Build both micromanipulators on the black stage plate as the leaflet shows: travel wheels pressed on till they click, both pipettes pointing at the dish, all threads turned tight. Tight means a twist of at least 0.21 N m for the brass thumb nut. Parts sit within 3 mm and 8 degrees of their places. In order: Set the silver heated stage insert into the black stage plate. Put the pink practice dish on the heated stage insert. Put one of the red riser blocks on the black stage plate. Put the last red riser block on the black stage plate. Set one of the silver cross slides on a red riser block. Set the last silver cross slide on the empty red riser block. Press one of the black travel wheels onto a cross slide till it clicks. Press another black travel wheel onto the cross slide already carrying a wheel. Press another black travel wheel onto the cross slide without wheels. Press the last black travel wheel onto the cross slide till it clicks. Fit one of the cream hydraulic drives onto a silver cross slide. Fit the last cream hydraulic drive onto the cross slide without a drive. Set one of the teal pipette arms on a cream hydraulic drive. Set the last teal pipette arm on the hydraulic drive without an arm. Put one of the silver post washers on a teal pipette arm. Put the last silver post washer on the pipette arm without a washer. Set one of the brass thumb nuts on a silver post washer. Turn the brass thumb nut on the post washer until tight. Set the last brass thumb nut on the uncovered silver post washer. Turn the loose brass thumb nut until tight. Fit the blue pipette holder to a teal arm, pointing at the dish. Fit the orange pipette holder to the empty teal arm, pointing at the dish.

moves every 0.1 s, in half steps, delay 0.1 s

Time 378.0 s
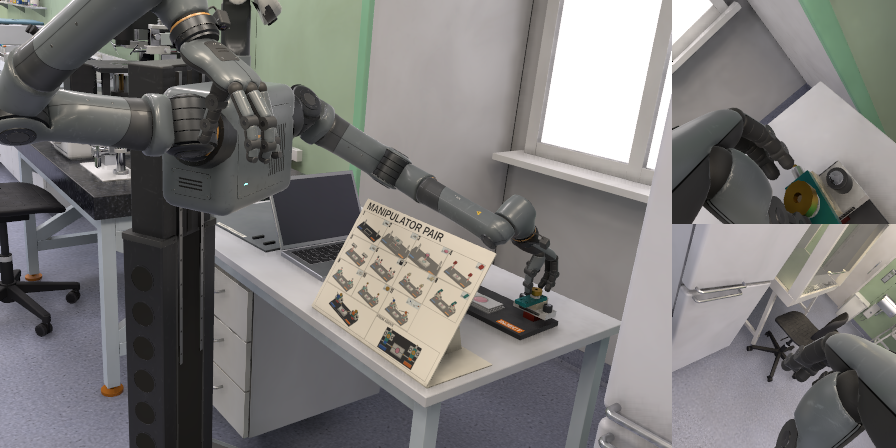C518 R469545475501600500581500442096t517487622i529606623m506607625r482607621e380546510 L636654634500600500418500443045t515486624i526425625m506425625r487460566e542596673

L551500489t502492499
L541500457t504493500
L509500443
R497500495 L477500447t503502501
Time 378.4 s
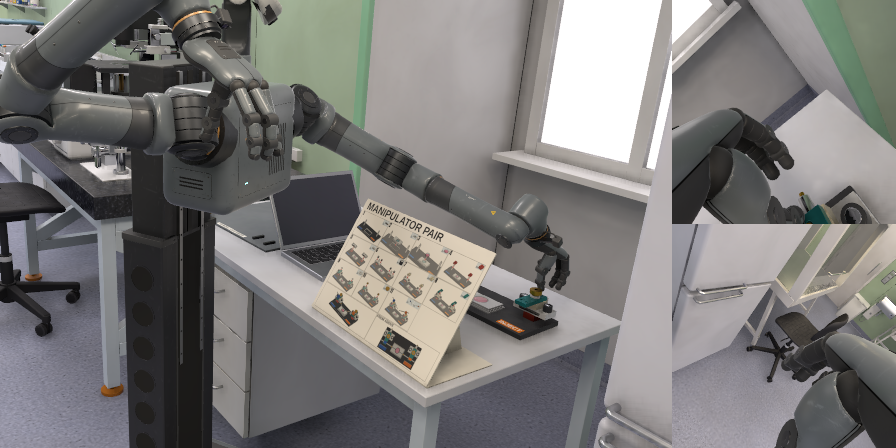C518 R470545475500600500582500442096t517487622i529606623m506607625r482607621e380546510 L644654630500600500418500443034t516476623i526425625m506425625r487460566e545594662

L457500480t501504501e488510530
R497498506 L450500515t500505501e483510560
R501498506 L465502544t499504500e482506562
L491502557t496503500e487498548
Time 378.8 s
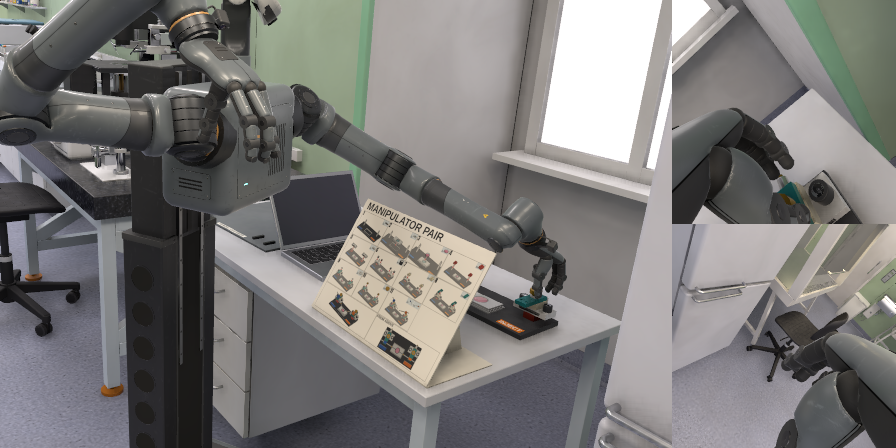C518 R469545475500600500581500442096t517487622i529606623m506607625r482607621e380546510 L635653626501600500417501444040t520481624i526425625m506425625r487460566e542596671

R504500501 L521502551
L542500534t497494499
L541500522t500492499
L520500514t502492499
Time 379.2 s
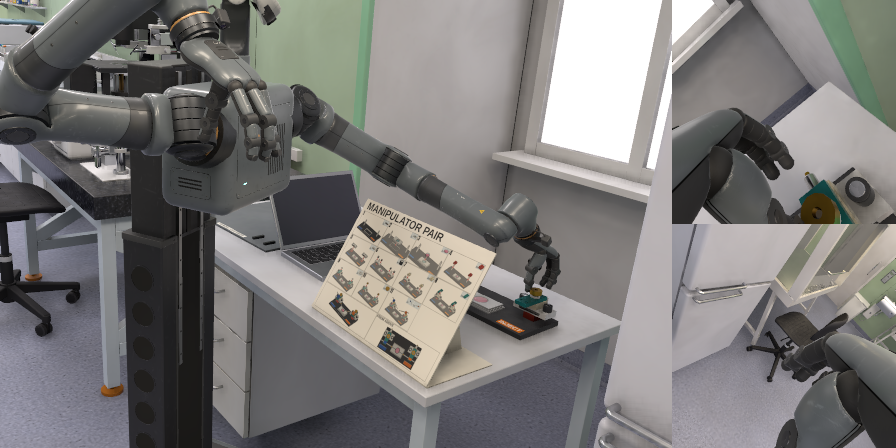C518 R470545475500600500581500442096t517487622i529606623m506607625r482607621e380546510 L640654636500600500418500443043t514484623i526425625m506425625r487460566e543594671

R496500499 L474500499t502498500
L441496479t501501501
R496498501 L450498452t501502501
L482498434500494500500
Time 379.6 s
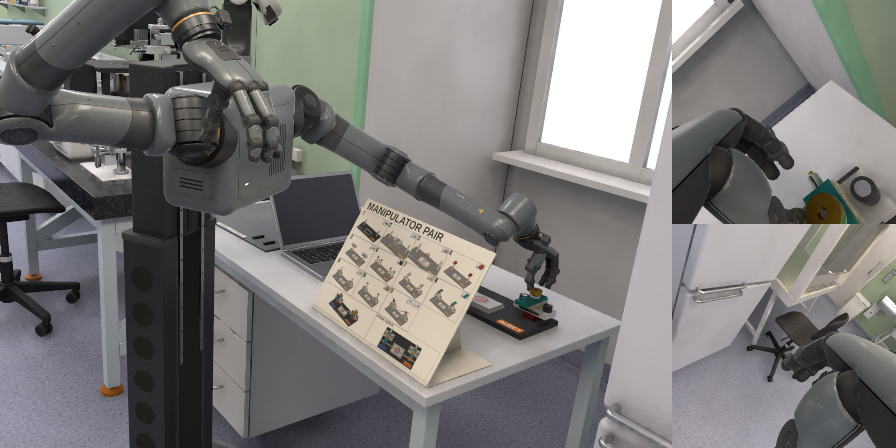C518 R469545475501600500581500442096t517487622i529606623m506607625r482607621e380546510 L633653632501600500418501443040t516481624i526425625m506425625r487460566e541597675

L501500449500466502500
L504500478500438500500
L501500496500424500500e518488404
R497498504 L500498502502426500500
